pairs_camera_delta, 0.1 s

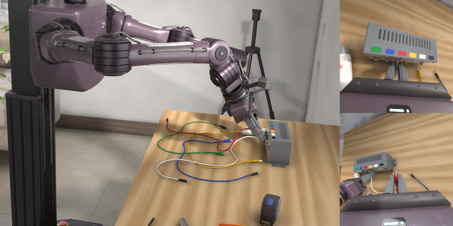R 252 48 1553, 48 76 44, -14 56 -82, 9. L 302 80 1724, 43 90 2, -11 8 -99, 9. Base. Camera 683, 5 -94 -34

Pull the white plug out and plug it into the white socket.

R: position x=+1 y=+0 z=+0 rotation rx=-0.1 ry=+0.0 rz=+0.0 grip=-9 | L: position x=-6 y=+0 z=+1 grip=-9 | base forward=+0 left=+0 turn_left=+0.0
